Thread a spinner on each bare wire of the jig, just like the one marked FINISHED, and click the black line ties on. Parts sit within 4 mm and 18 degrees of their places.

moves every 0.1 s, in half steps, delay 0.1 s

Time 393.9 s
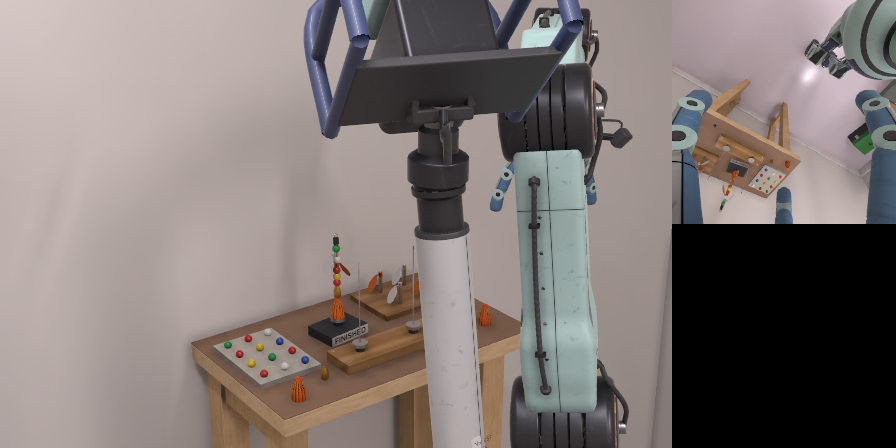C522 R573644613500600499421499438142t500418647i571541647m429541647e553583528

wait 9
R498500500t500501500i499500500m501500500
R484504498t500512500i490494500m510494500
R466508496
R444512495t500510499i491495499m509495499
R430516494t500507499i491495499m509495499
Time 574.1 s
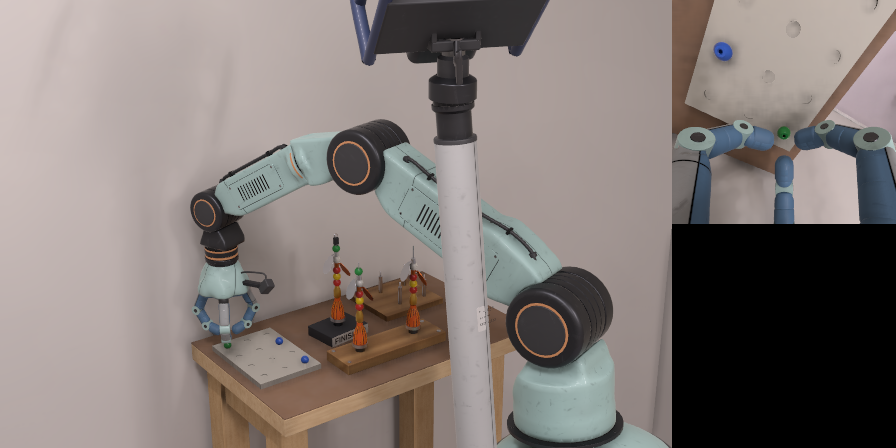C522 R443732689501600499418501443022t500481632i517510632m484510632e507632645

R500530500
R500532500
R500522500
R500512500
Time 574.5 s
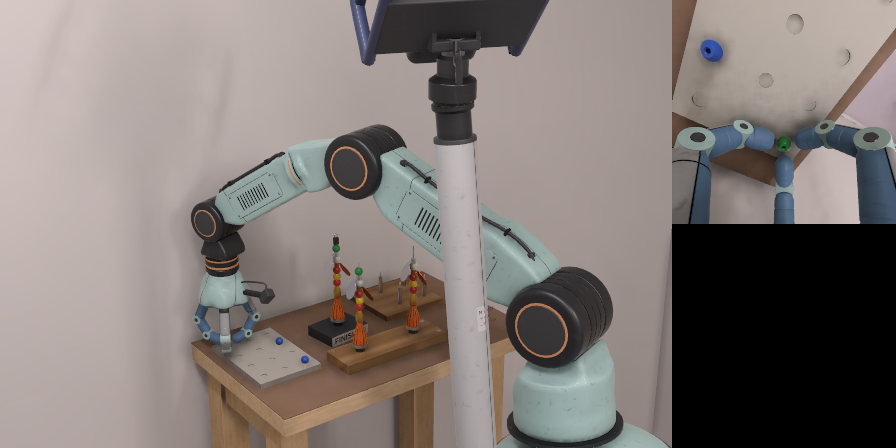C522 R443737689501600499418501443022t500481632i517510632m484510632e506634646

hold
hold
Rt500505500i496498500m504498500
hold
Ri496498500m504498500
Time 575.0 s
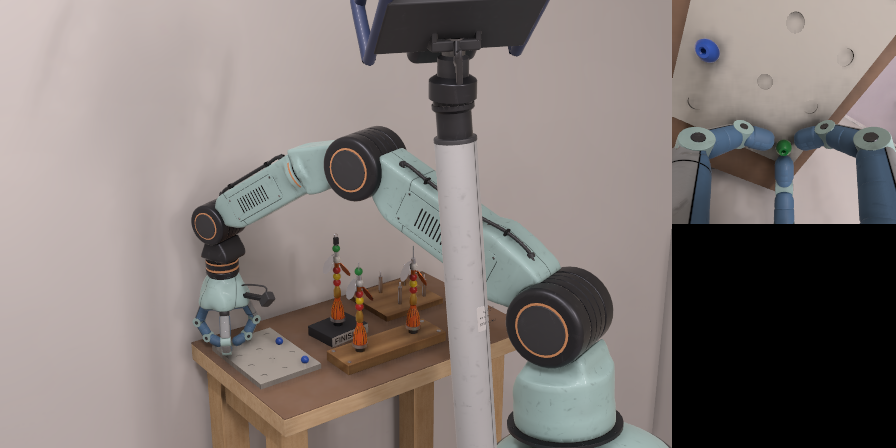C522 R443738689501600499418500443018t500484632i515509632m485509632e506635646

Rt500504500i496498500m504498500
Ri496498500m504498500
Rt500501500i496498500m501499500
Ri499499499m501499499
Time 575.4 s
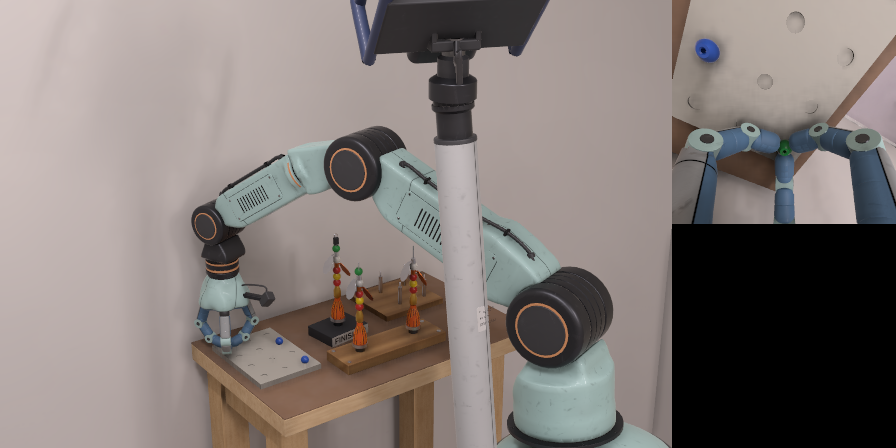C522 R443738689501600499418500443011t500487633i511507633m489507633e506635646

Rt500502498i496498497m504497497
R500498500i497498497
R500480500t500503498i496497497m505497497
R502460500
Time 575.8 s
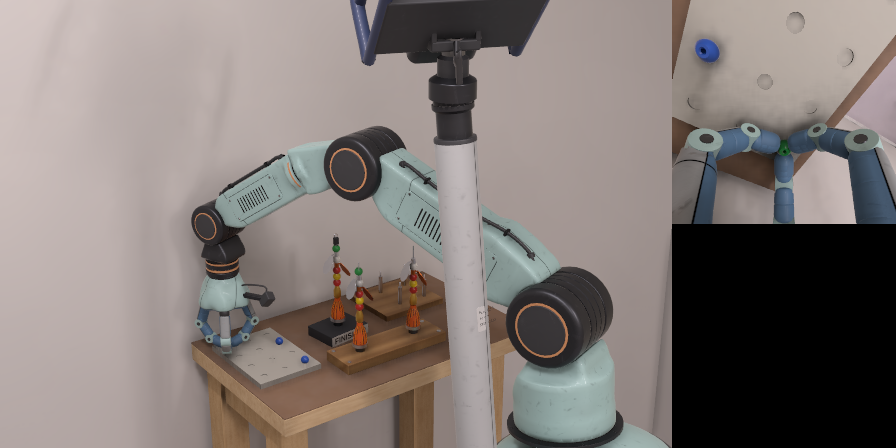C522 R443737689501600499418501443010t500487632i511506632m489506632e507634646

R506436501i496498498
R512420502
R524410502
R536406502
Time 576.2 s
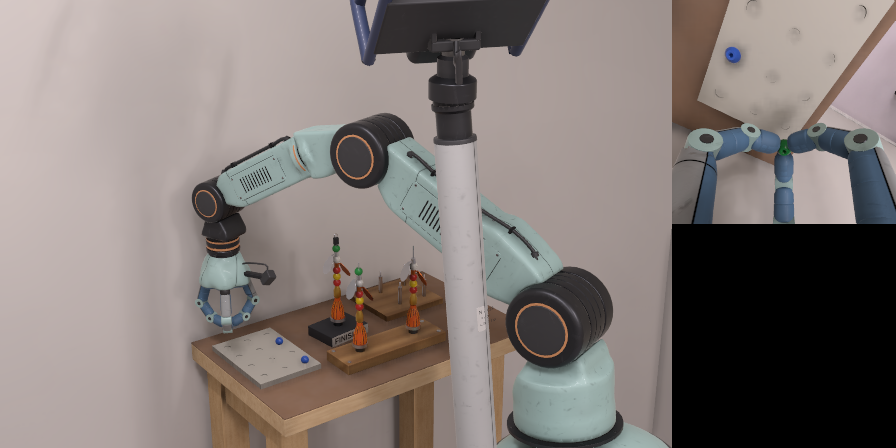C522 R445723690501600500418500443009t500487632i511506632m489506632e512625643

R548410505
R558416504
R568424504
R576434508
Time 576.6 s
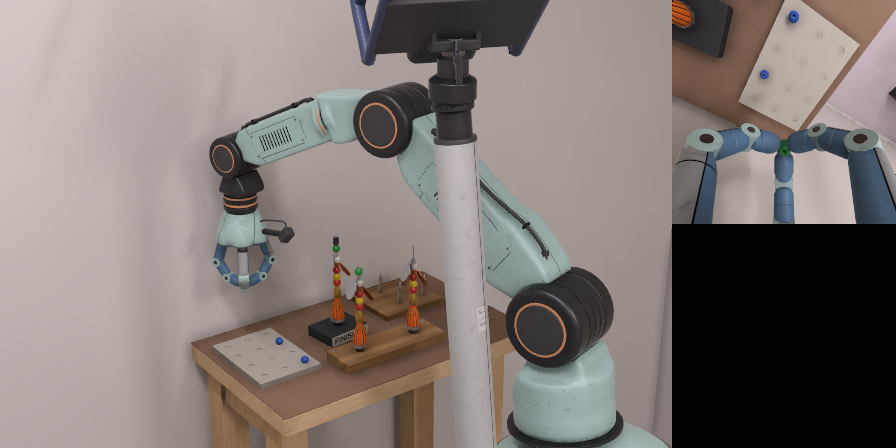C522 R456704691500600500418500443009t500487632i511506632m489506632e523611640

R584442507
R590448508
R594456509
R596464507
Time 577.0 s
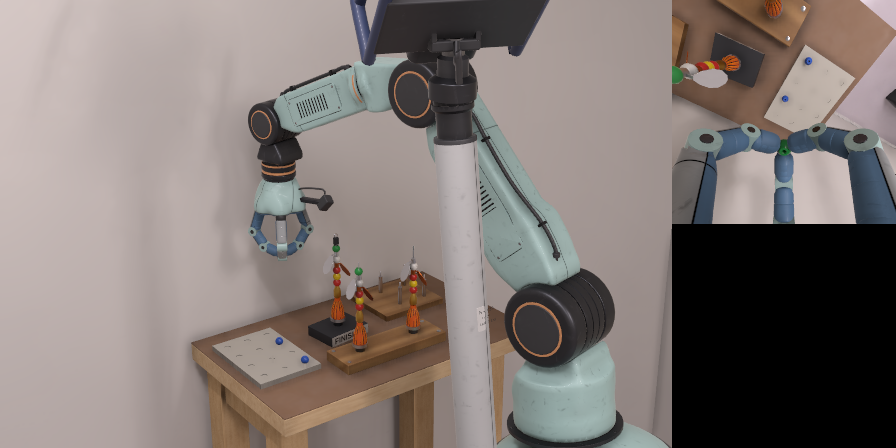C522 R474691692500600500418500443009t500487632i511506632m489506632e536600635

R598470508
R600478508
R602484510
R602490510
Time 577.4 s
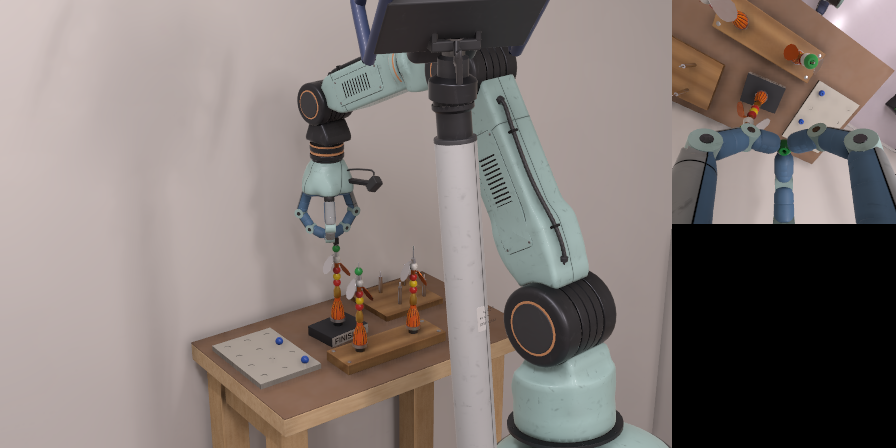C522 R496686694500600499418500443009t500487632i511506632m489506632e548593629

R602496508
R600504508
R590510508
R574514505
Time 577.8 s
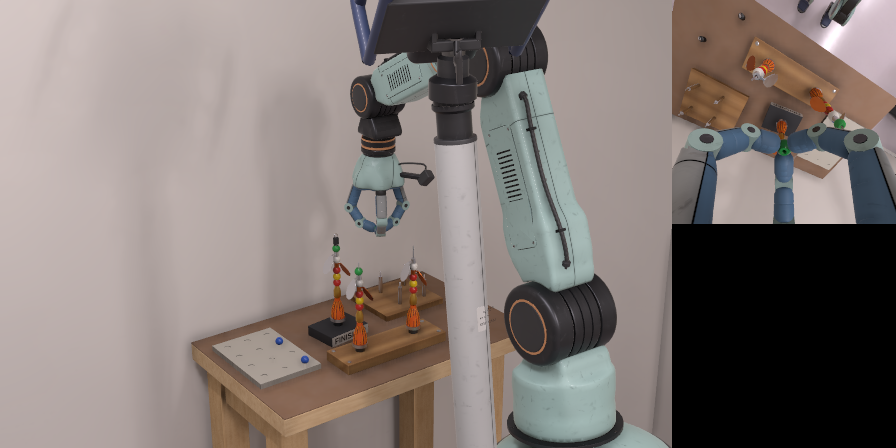C522 R518685696500600499418499443009t500487632i511506632m489506632e556589625

R552516505
R532514504
R516508501
hold
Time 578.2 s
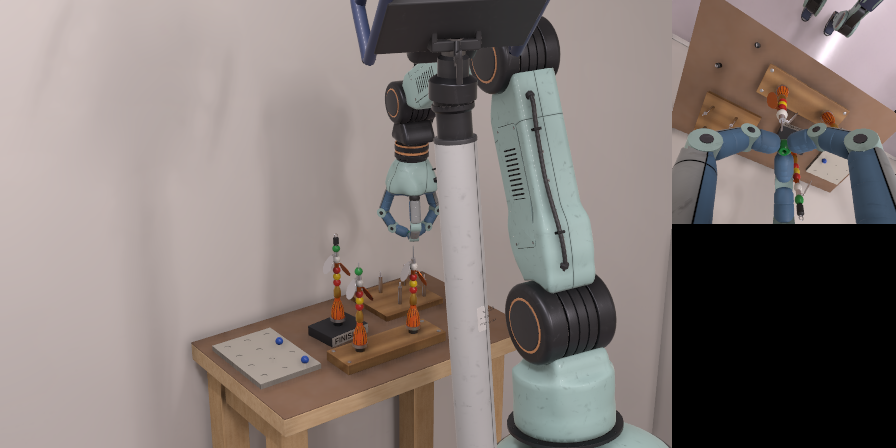C522 R528688697500600499418500443009t500487632i511506632m489506632e558588624

hold
hold
R498502502
R498506502
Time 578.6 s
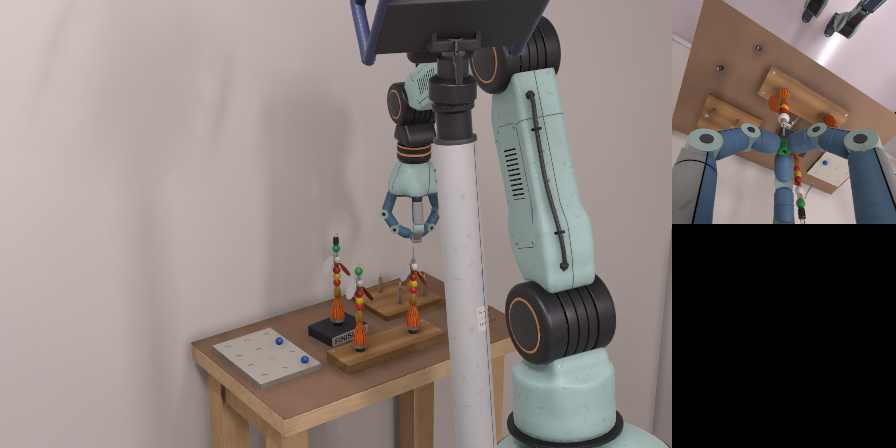C522 R528688697501600499418500443009t500487632i511506632m489506632e558588624

R500510500
R500512500
R500512500
R500512500
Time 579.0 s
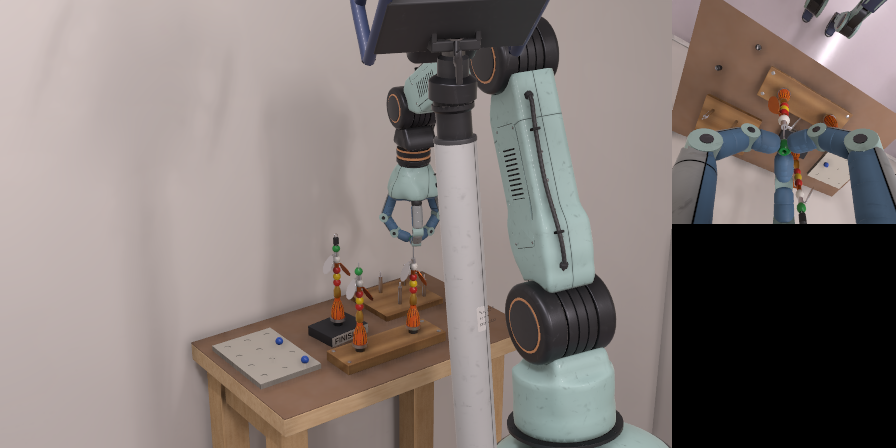C522 R528691697501600499418500443009t500487632i511506632m489506632e558589625

R500512500
R500512500
R500512500
R500512500
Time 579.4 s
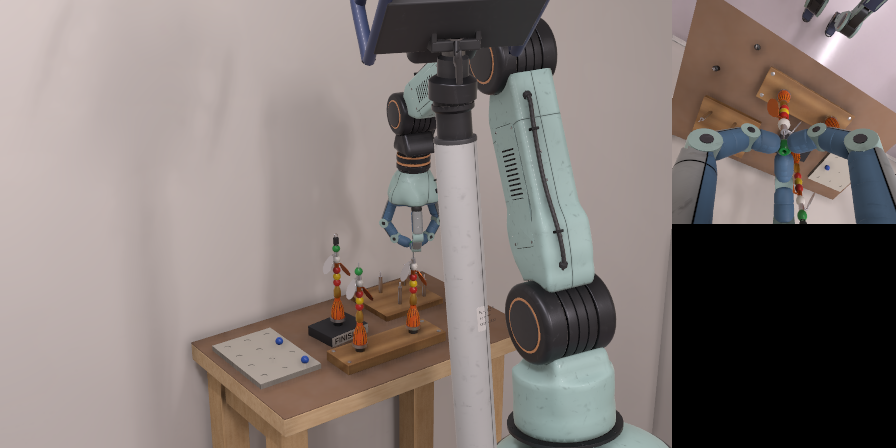C522 R528693697501600499418500443009t500487632i511506632m489506632e557589626

R500510500
R500510500
R500512500
R500512500
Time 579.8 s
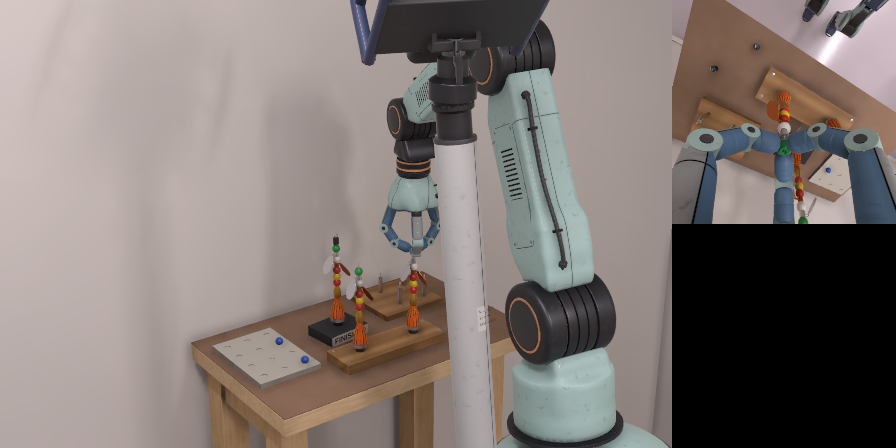C522 R528696697501600499418500443009t500487632i511506632m489506632e557590627

R500510500
hold
hold
Rm503498498
Rt500501499i498499499m502499499
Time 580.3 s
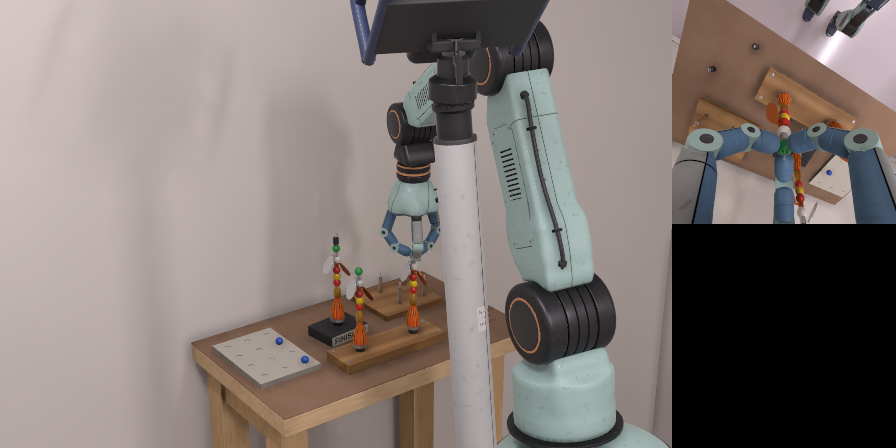C522 R528697697501600499418500443009t500487632i511506632m489506632e557590628

Rt500499500i501500500m499500500
Rt500497500i502501500m498501500
Rt500495500i504502500m496502500
Ri504502500
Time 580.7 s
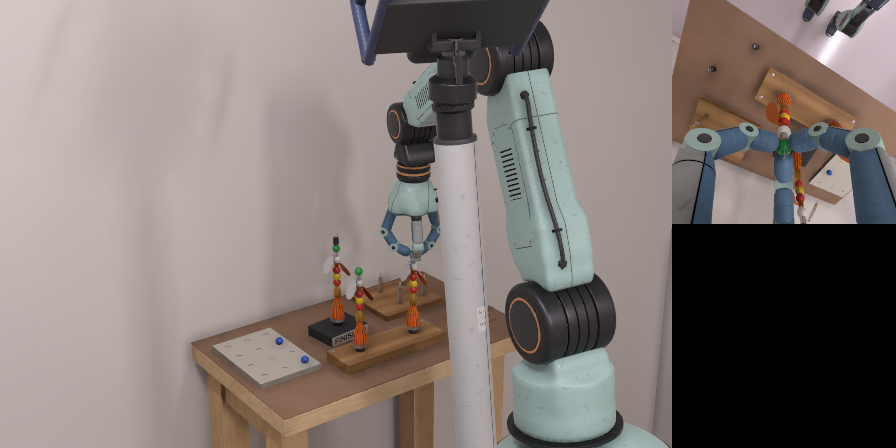C522 R528697697501600499418500443014t500484632i513507632m487507632e557590628

Ri503502500m497502500
hold
Ri501501500
R500488500
R500468502
